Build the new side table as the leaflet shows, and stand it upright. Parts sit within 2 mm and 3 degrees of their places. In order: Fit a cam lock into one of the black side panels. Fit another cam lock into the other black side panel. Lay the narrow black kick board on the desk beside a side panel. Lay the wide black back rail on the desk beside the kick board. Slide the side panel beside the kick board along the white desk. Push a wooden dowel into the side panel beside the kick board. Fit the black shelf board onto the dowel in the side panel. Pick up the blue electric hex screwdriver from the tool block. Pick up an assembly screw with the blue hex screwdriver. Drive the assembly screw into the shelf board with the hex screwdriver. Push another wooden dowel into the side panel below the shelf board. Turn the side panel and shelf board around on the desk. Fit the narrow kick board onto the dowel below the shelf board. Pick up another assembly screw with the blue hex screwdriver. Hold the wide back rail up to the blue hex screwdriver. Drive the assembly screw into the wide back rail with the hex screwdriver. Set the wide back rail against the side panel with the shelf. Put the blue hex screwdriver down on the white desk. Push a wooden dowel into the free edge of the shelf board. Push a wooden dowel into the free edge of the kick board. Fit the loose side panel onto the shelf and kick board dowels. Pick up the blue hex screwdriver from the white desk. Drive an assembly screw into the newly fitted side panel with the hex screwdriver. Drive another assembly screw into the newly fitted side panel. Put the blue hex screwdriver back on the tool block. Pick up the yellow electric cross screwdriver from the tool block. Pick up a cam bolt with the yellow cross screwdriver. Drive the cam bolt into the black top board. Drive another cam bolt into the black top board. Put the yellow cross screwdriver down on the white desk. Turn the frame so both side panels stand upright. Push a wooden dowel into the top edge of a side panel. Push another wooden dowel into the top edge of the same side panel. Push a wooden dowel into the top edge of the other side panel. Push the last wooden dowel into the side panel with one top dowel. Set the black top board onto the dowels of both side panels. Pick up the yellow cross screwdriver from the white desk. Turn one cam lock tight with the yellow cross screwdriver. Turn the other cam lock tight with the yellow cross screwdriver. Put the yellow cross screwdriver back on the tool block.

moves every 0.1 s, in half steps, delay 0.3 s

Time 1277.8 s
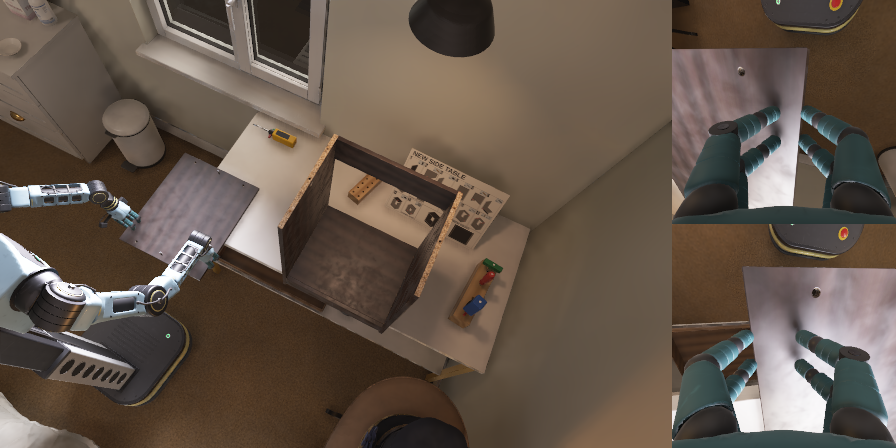C566 R403923389486599507411485543043t518461631i519520629m481520630r481460631e387831323 L329924424529595486415532541020t519524632i519488630m481489629r481524632e256831402

R497502500i500497499m500496499 L503498495t500503501i500491504m500492504r500503501
R503500497 L497496500t500506500i500486505m500486505r500506500
R508496494 L488494502t500507500i500486504m500486504r500507500
R510482494t500512498i500498499r500516497 L481484505t500509499i500480502m500480502r500509499
R515464493t500510498i500496499m500496499r500514497 L475468508t500508499i500483502m500483502
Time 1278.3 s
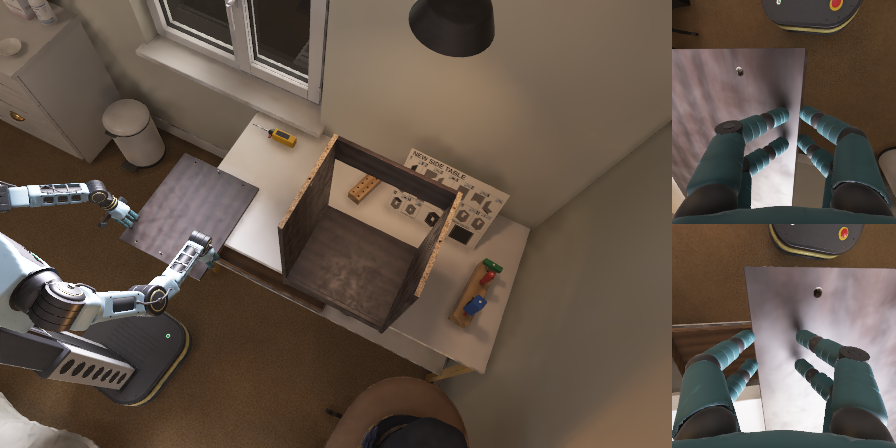C566 R403923389486599507411484543040t518464631i519520630m481519630r481463632e387831323 L329924425530594486415533541014t519525632i519494627m481495627r481525632e255831402

R515450490m500497500r500508499 L476452509t500502499i500487501m500487501r500502499
R517442489t500492502i500513503m500513502r500491502 L482442507t500497500m500493501r500498500
R511452491i500514502r500488502 L490452503
R506470495t500492501 L494470500i500498500m500498500
hold
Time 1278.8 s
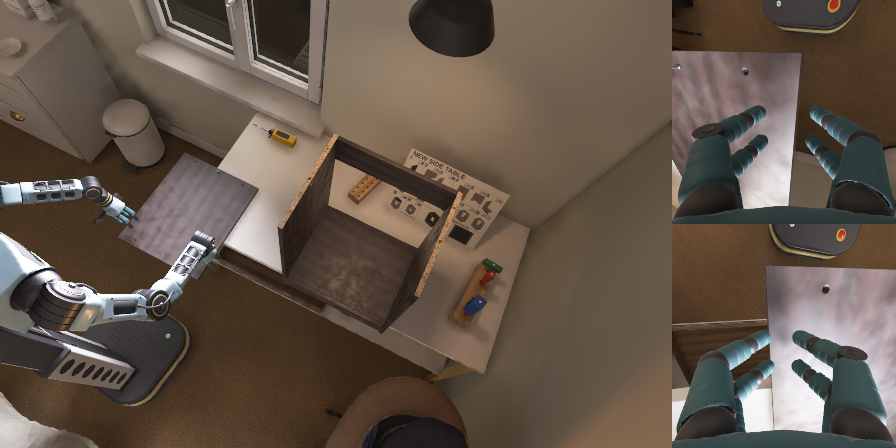C566 R406918388485599508411483543022t519479629i519517629m481516629r481481629e389831319 L326919426531594486415534541046t519534631i519472631m481473631r481533631e250830403

R499496498i500502500 Lm500499500
hold
hold
R493486480504502505500 L500482513496502493500
R487472459509504511500 L503462529491502486500
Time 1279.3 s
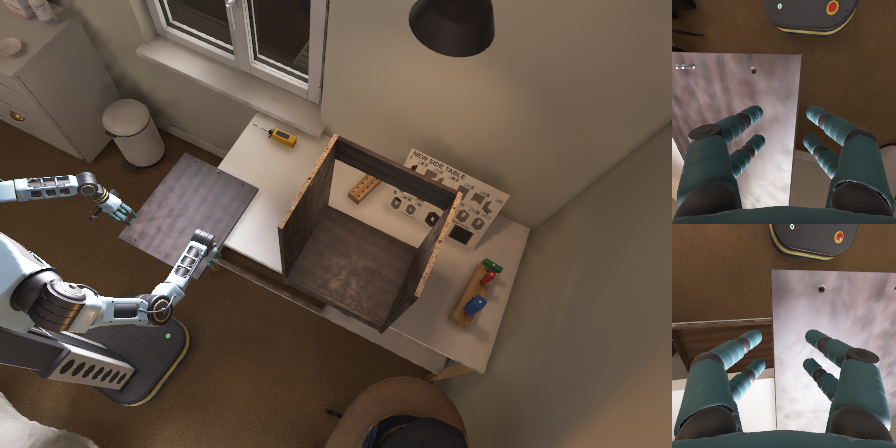C566 R407913387485599508411483543045t519469631i519530631m481530631r481470631e391830316 L325914426531594485415534541045t519531631i519470631m481470631r481531631e246829404

R478452433514506520500 L503438547486504478500
R472438414519506526500 L501422557483504470500
R469426401524508532500 L498408559479506465500
R469418395527508535500 L494402558478506461500
R472414398526508538500 L487398547477506460500
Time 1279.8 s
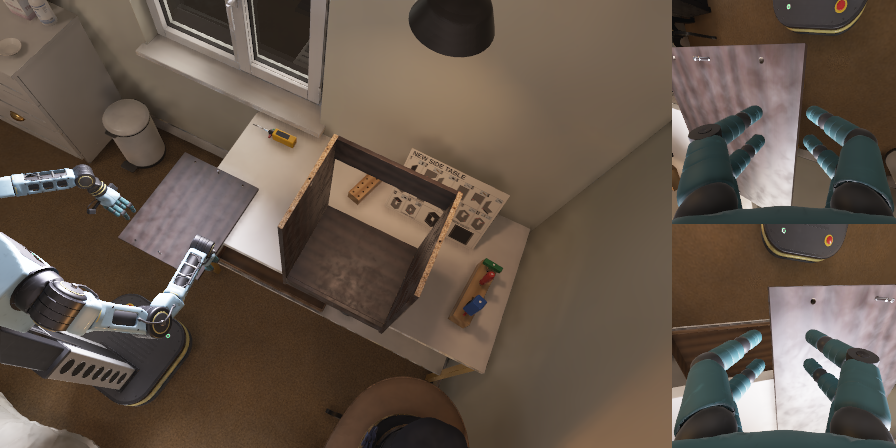C566 R405908381479597513414475544045t519469631i519530631m481530631r481470631e392831307 L325907431537591480419542540045t519531631i519470631m481470631r481531631e244827406

R476412406528508539500 L481398539475506458500
R482412413528508539500e479460397 L472398529475506458500
R487410422529510541500 L466398518475508458500
R495410431528510539500 L457400505474508459500
R500410440528510539500 L452398496474508459500
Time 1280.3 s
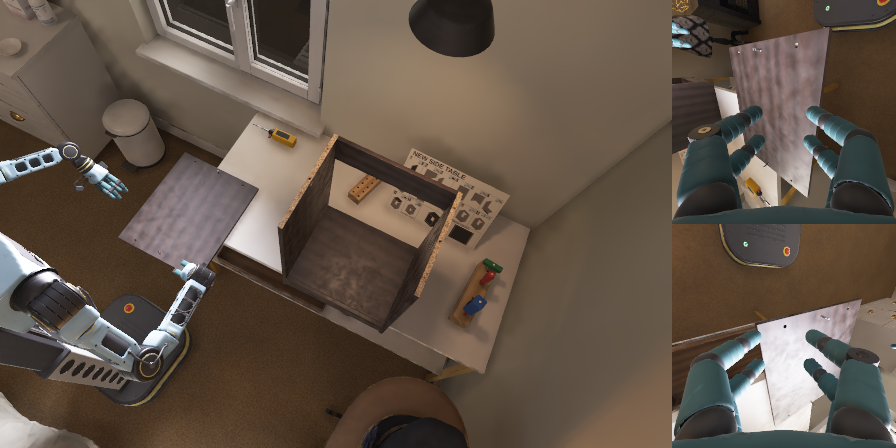C566 R399891361458585532426448542045t519469631i519530631m481531631r481469631e392825278 L324887441558573465435568534045t519531631i519470631m481470631r481531631e240823410

R506412451528508539500 L445400484474506459500
R511412460531508540500 L440400475475506458500
R517412467531510540500 L432402463475508458500
R522412476531510540500 L426402452475508461500
R528412487529510541500 L423406442475508461500e433480460
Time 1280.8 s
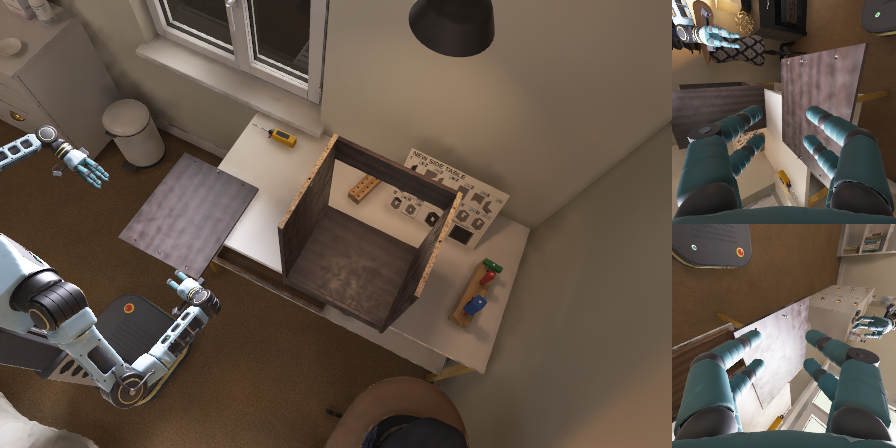C566 R398873349441564550446423534045t519469631i519530631m481531631r481469631e386819263 L315866442574547452459588523045t519531631i519470631m481470631r481531631e232820409

R533412496529510541500 L422410438476508462500
R541412505529510538500 L423418436479508465500
R544412512529510538500 L429428437480508470500
R548416520528510537500 L440442444482506476500
R547422525527508535500 L453456453486506480500
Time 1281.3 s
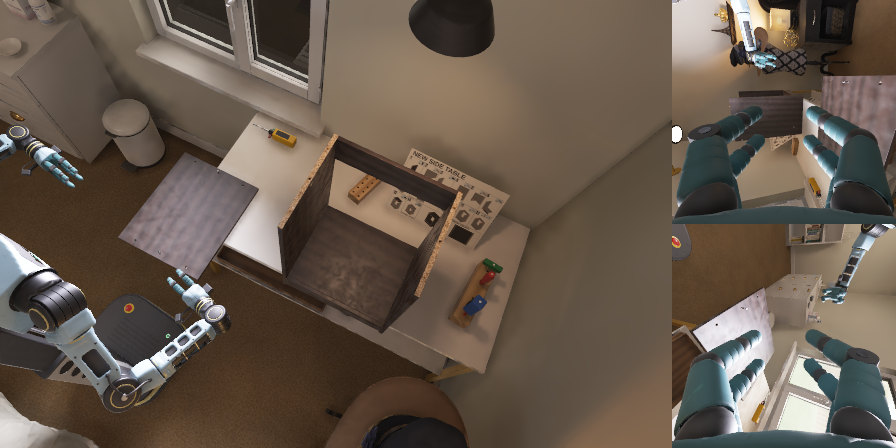C566 R403854346432534564472406520045t519469631i519530631m481531631r481469631e384819262 L301846432581518444484598510045t519531631i519470631m481470631r481531631e218816401

R543434527523508530500 L470472470491504486500
R536450524518506524500 L484486484
R524468516e514504517
Re508498506
hold
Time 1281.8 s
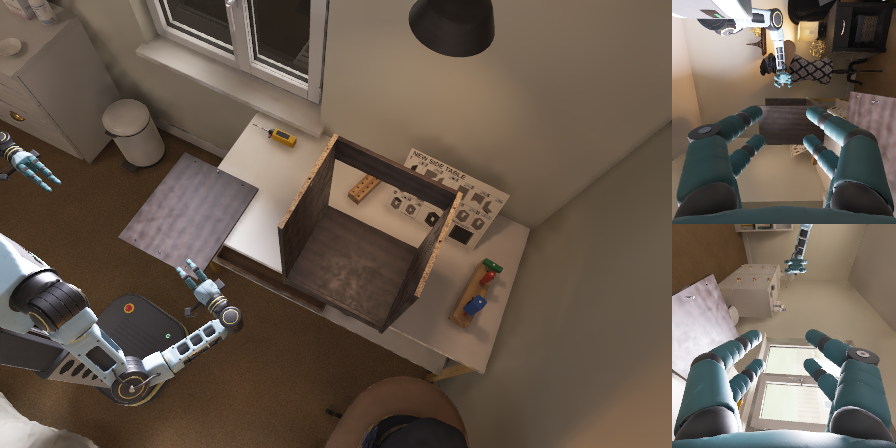C566 R412838350431506572495400504045t519469631i519530631m481531631r481469631e387822268 L291835422580501441499600501045t519531631i519470631m481470631r481531631e209812392

hold
hold
hold
B501501498
B502506493
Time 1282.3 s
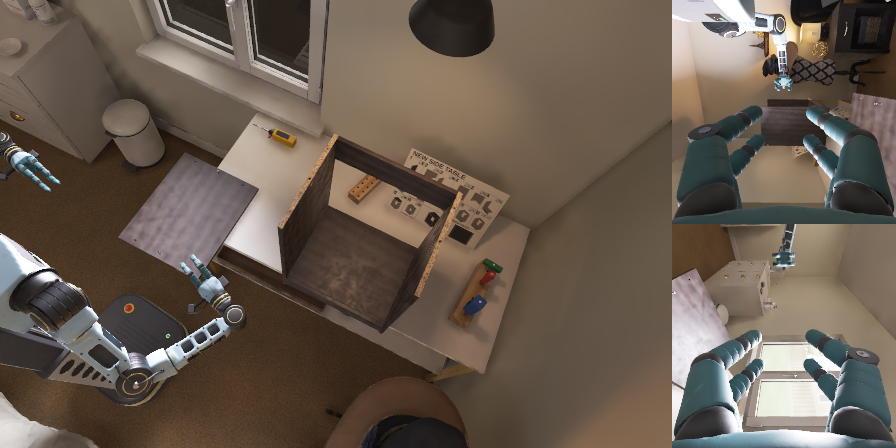C566 R415835352432500573500400501045t519469631i519530631m481531631r481469631e389822271 L290835422580500440500600500045t519531631i519470631m481470631r481531631e209812392

L499500498 B505512486
B508519477
B511525469
B513532462
B516538455
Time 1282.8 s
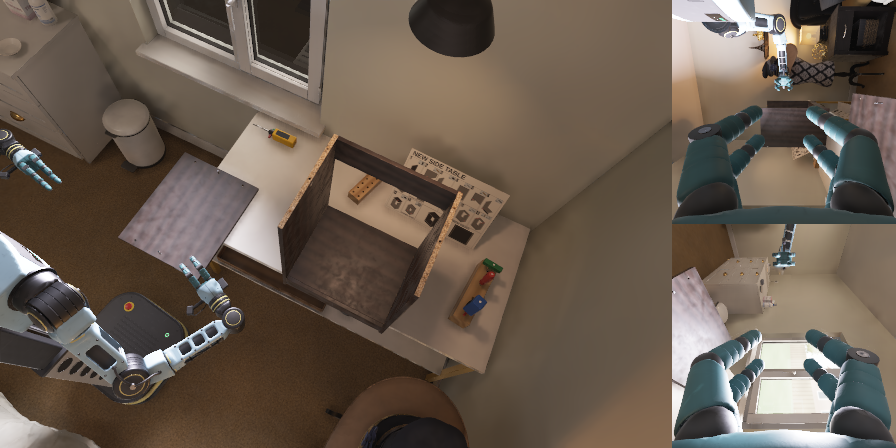C566 R414835351434500575500400500045t519469631i519530631m481531631r481469631e387822271 L291835424578500438500600500045t519531631i519470631m481470631r481531631e209813396

B519543448
B522548441
B524552436
B526556431
B528560426
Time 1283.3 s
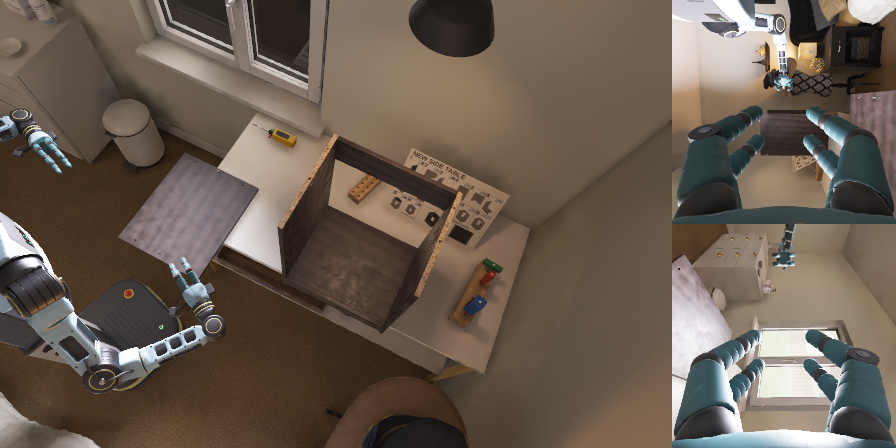C566 R406835350446500584500400500045t519469631i519530631m481531631r481469631e369822274 L296835441568500427500600500045t519531631i519470631m481470631r481531631e211813423

B530563422
B532566419
B533567417
B534569415
B534569414
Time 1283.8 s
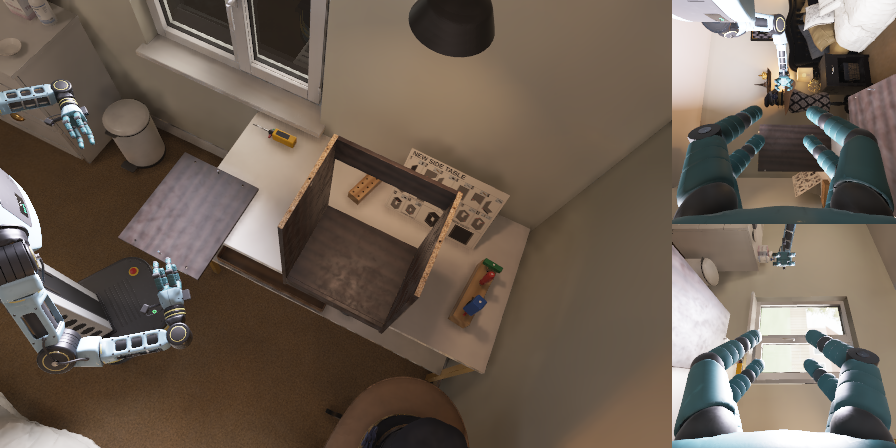C566 R394835351470500595500400500045t519469631i519530631m481531631r481469631e340822286 L311835467547500412500600500045t519531631i519470631m481470631r481531631e223813470

B534569414
B533569414
R500500497502500499500 B532568416
B532566418
B531563422
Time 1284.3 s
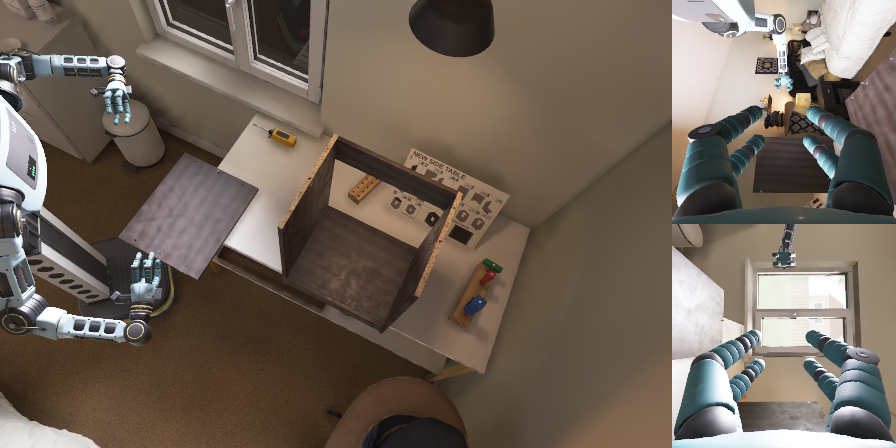C566 R381835356500500600500400500045t519469631i519530631m481531631r481469631e310822310 L337835492518500402500600500045t519531631i519470631m481470631r481531631e253813520

B529561425
B526557429
B525554434
B522549440
B520544446
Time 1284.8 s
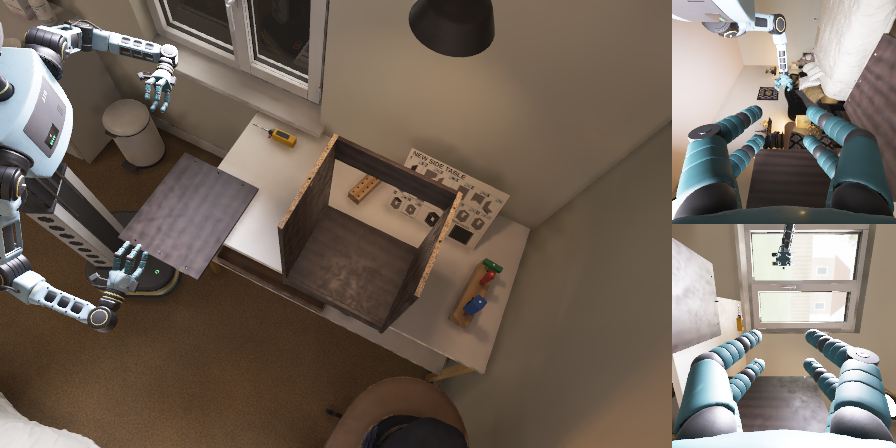C566 R372835363525500597500400500045t519469631i519530631m481531631r481469631e289823341 L364835506492500400500600500045t519531631i519470631m481470631r481531631e295813558

B517538453
B515533460
B511527468
B509521475
R496500498 B506514483
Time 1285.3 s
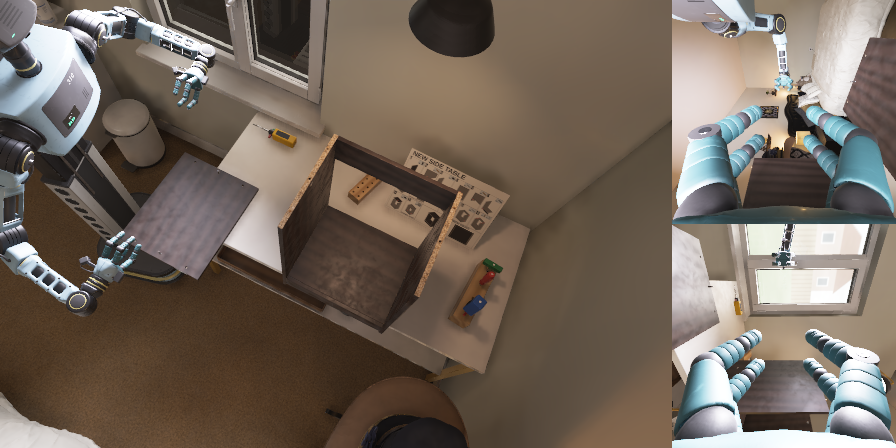C566 R365835371546500589500400500045t519469631i519530631m481531631r481469631e280823366 L389835512470500404500600500045t519531631i519470631m481470631r481531631e331813577

B503507491
hold
hold
hold
hold
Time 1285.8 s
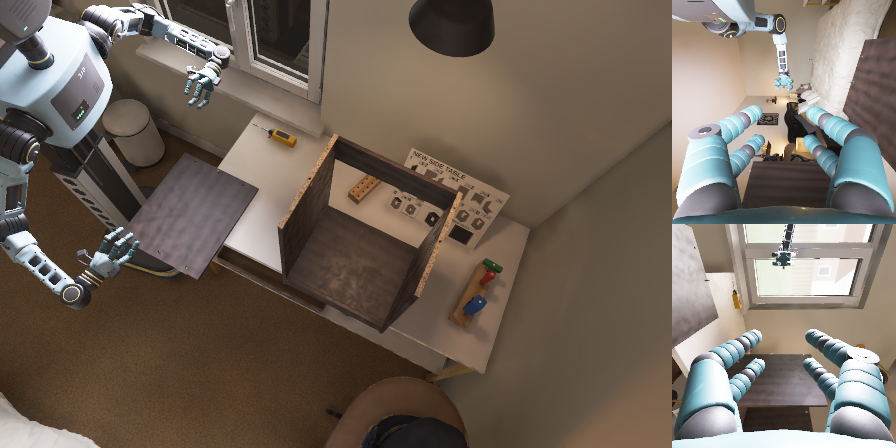C566 R364835374552500586500400500045t519469631i519530631m481531631r481469631e278823376 L397835513464500407500600500045t519531631i519470631m481470631r481531631e345812582

hold
hold
hold
hold
hold
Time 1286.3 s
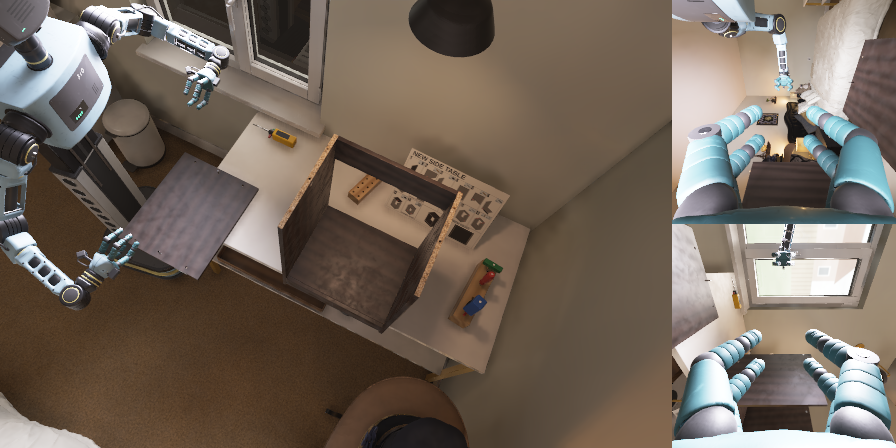C566 R363835373552500586500400500045t519469631i519530631m481531631r481469631e278823376 L396835512464500407500600500045t519531631i519470631m481470631r481531631e345813582

R497502500 L497502500
R498508501e500508500 L498508501e500508500
R498518501e500518500 L498518501e500518500
R498528501e500530500 L498528501e500530500
R498538501e500542500 L498538501e500540500
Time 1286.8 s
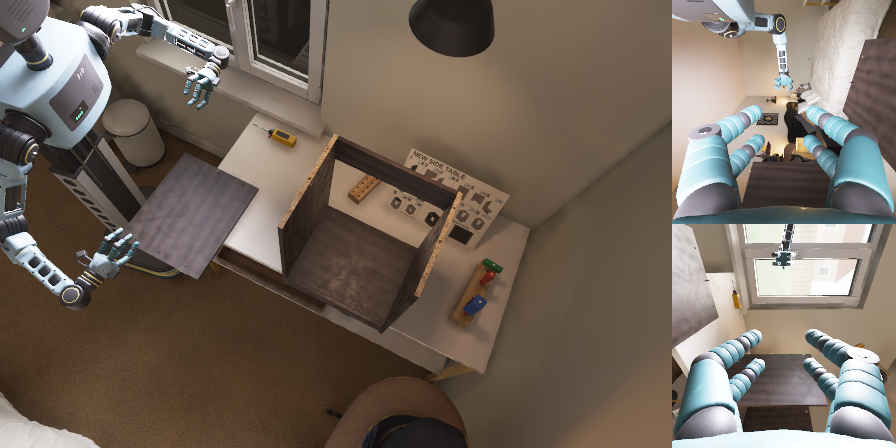C566 R363835373552500586500400500045t519469631i519530631m481531631r481469631e278823376 L396835512464500407500600500045t519531631i519470631m481470631r481531631e345813582

R497548500e500550500 L497548500e500550500
R497558500e501556502 L497558500e500556497
R497564500e503556500 L497566500e502560496
R498562501e503556500 L498562501e500558497
R498560501e501556502 L498560501e502558499
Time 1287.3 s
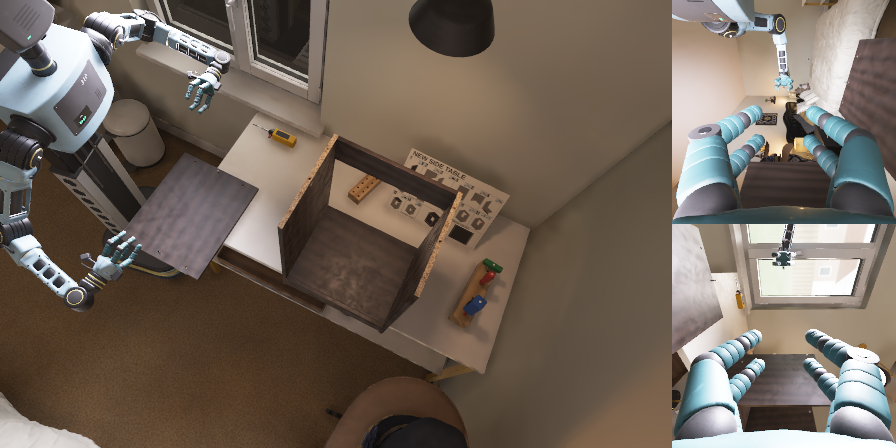C566 R363842373552500586500400500045t519469631i519530631m481531631r481469631e278829376 L396842512464500407500600500045t519531631i519470631m481470631r481531631e345819582

R498556501e500556500 L498556501e500556500
R498556501e500556500 L498556501e500556500
R498552501e499554498 L497552500e500554500
R497552500e500554500 L497552500e500554500
R497552500e500554500 L497552500e500552500
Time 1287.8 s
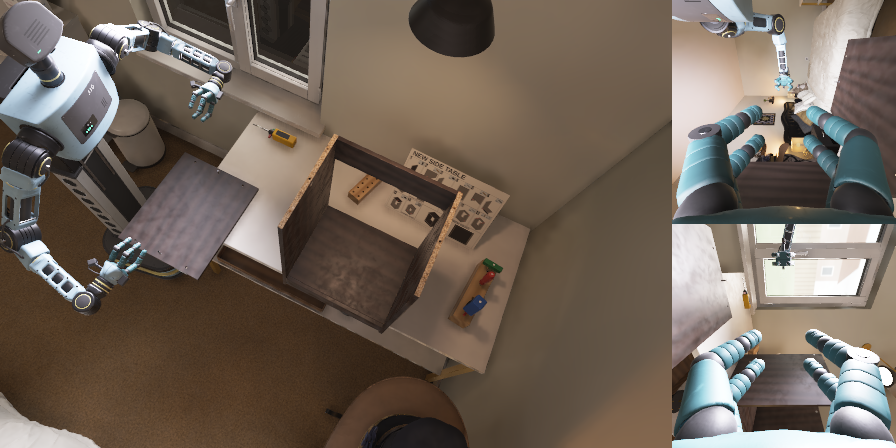C566 R363855373552500586500400500045t519469631i519530631m481531631r481469631e278840376 L396855512464500407500600500045t519531631i519470631m481470631r481531631e345831581

R497552500e500554500 L498552501e500552500
R498554501e500554500 L498554501e500554500
R498552501e500554500 L498552501e500554500
R498552501e500554500 L498552501e500554500
R498554501e500554500 L498554501e500554500
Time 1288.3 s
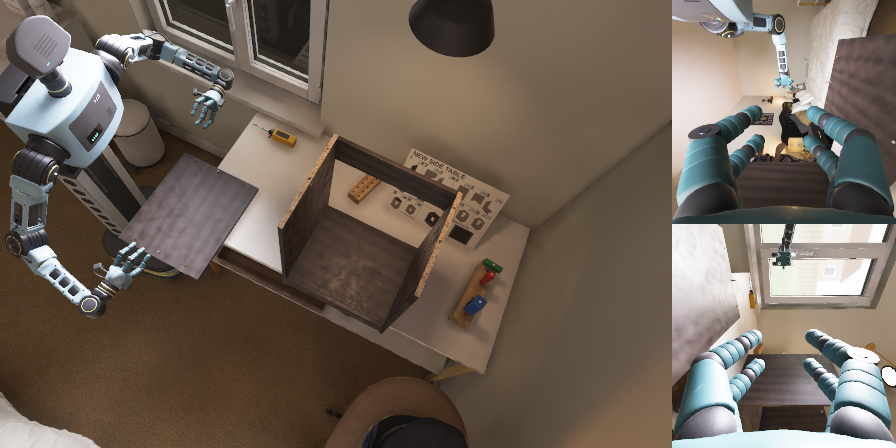C566 R363866373552500586500400500045t519469631i519530631m481531631r481469631e278851376 L396866512464500407500600500045t519531631i519470631m481470631r481531631e345842581

R498552501e500554500 L498554501e500554500
R497552500e500554500 L497552500e500554500
R497552500e500554500 L497552500e500554500
R497554500e500554500 L497554500e500554500
R498552501e499554498 L498552501e500554500
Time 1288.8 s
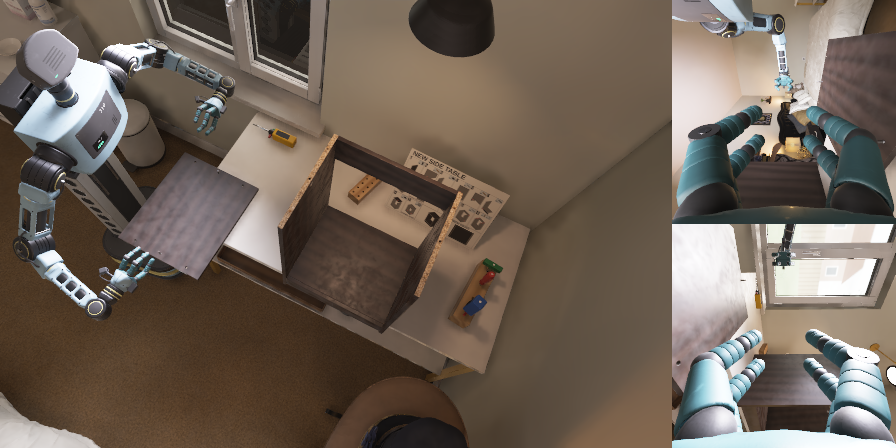C566 R363877373552500586500400500045t519469631i519530631m481531631r481469631e278862376 L396877512464500407500600500045t519531631i519470631m481470631r481531631e346853581

R498554501e500554500 L498554501e500554500
R498552501e500554500 L498552501e500554500
R498552501e500554500 L498552501e500552500
R498550501e500554500 L498550501e500552500
R498552501e500552500 L498552501e500552500
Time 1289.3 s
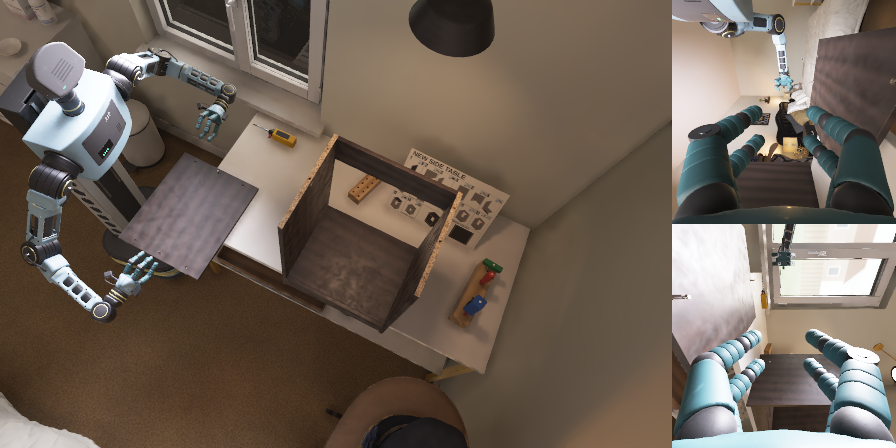C566 R363887373552500586500400500045t519469631i519530631m481531631r481469631e278874376 L396887512464500407500600500045t519531631i519470631m481470631r481531631e345864581

R497550500e500552500 L497550500e500552500
R497552500e500552500 L497552500e500552500
R497548500e499552498 L499548498e500552503
R498542501e496552498 L498542501e500550506
R500532500e496542498 L498532501e500540506
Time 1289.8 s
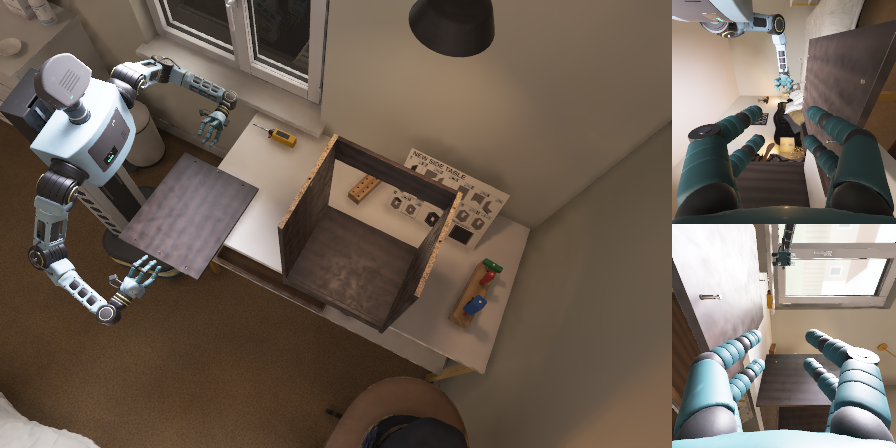C566 R363899373552500586500400500045t519469631i519530631m481531631r481469631e278884376 L396899512464500407500600500045t519531631i519470631m481470631r481531631e345875581

R498520501e499528498 L498520501e500526503
hold
hold
hold
hold
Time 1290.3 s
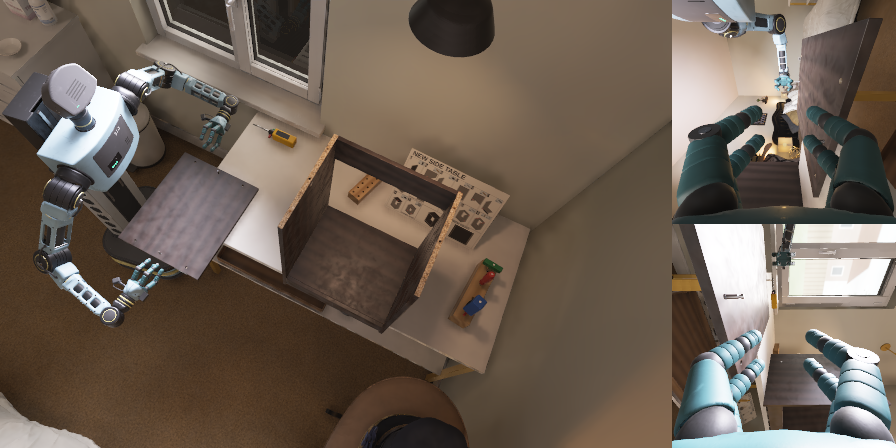C566 R363906373552500586500400500045t519469631i519530631m481531631r481469631e278894376 L396906512464500407500600500045t519531631i519470631m481470631r481531631e345884582

R501520502 L499520498
R503542500 L499542496
R506568500 L499568493
R507584502 L501584492
R508590504 L501590492
R508586506 L501584489
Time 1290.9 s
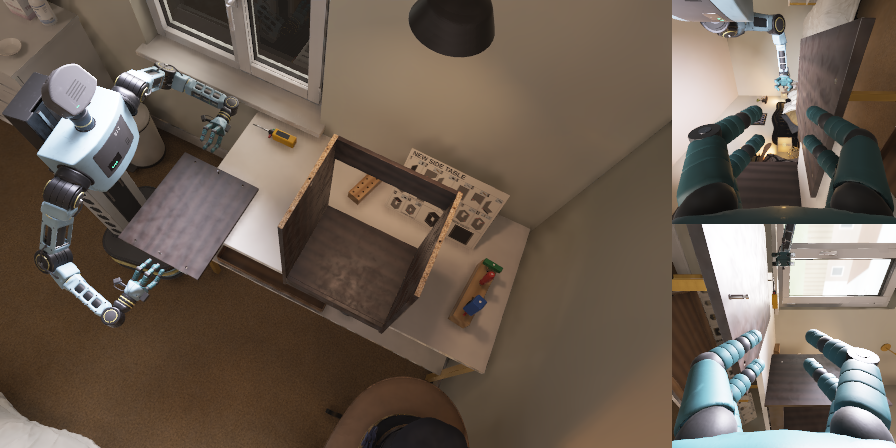C566 R363909373552500586500400500045t519469631i519530631m481531631r481469631e279895376 L396909512464500407500600500045t519531631i519470631m481470631r481531631e346885581

R512564514 L496564483
R514540520 L491540476
R510518518 L490518479
R505506512
hold
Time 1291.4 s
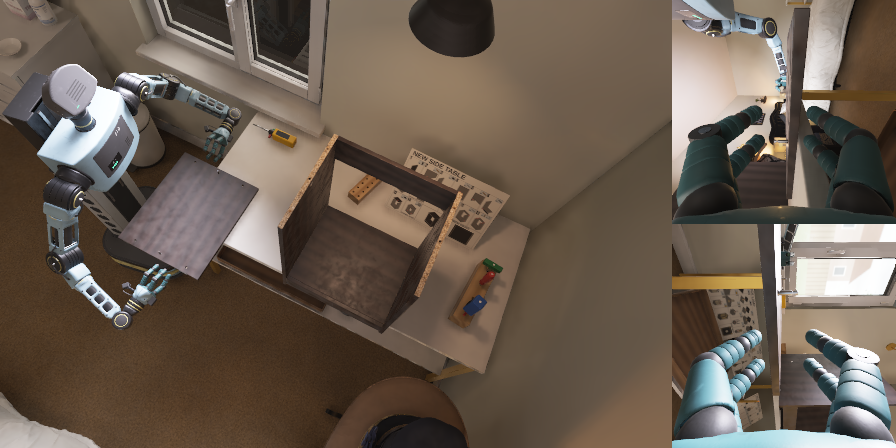C566 R365926374552499586499400499045t519469631i519530631m481531631r481469631e286899377 L397926510464499407500600499045t519531631i519470631m481470631r481531631e349893573

hold
hold
hold
hold
hold
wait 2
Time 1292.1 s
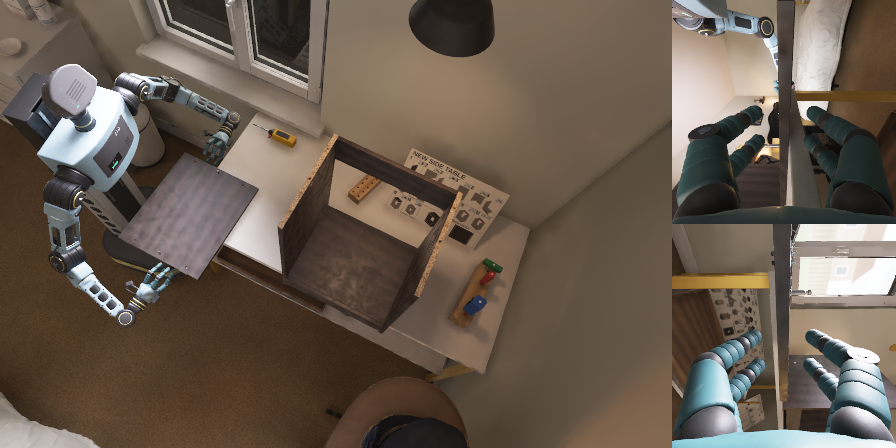C566 R367928376552500586500400500045t519469631i519530631m481531631r481469631e287900378 L396928507464500407500600500045t519531631i519470631m481470631r481531631e348894572

R503500510t500505500i500496500m500495500r500504500 L494500490t500496500i500504500m500505500r500495500e500498503
R508500519r500505500 L489500481t500495500
R512500527t500505500i500495500m500495500 L485500473t500495500i500504500m500505500r500495500
R513498528t500505500i500495500m500495500r500505500 L484500472t500495500i500504500m500505500r500494500
R513498528t500504500i500496500m500496500r500505500e494502508 L484500472t500495500i500504500
R512500527t500505499i500493499m500491498r500508499 L485498473t500499500i500501500m500501500r500498499
R508500519t500516494i500476491m500475490r500524491 L489498481t500492498i500513497m500513496r500486496
Rt500506499i500492498m500491498r500508498 Lt500499500i500502500m500501500r500499500
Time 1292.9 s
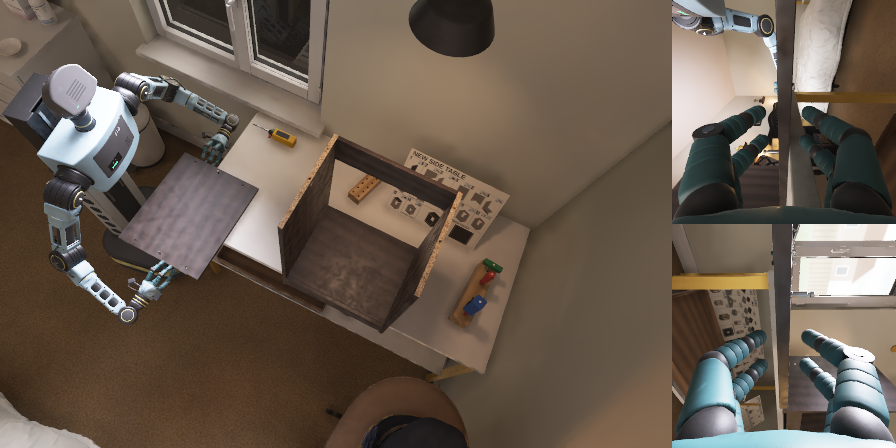C566 R369928380552500586500400500034t519475631i519525631m481525631r481474631e287900380 L394928504464500407500600500035t519525631i519474631m481475631r481525631e347894572

Rt500495502i500506502m500507502r500494502 Lt500493498i500510497m500511497r500489497
Rt500491503i500511503m500511503r500491503 Lt500503501i500496502m500495502r500505502
Rt500494502i500509503m500510503r500491503 L498500501
Rt500498500i500503501m500504501r500497501 Li500495502r500507502
Rt500505500i500496500m500495500r500505500 Lt500496501i500504501m500504501r500496501
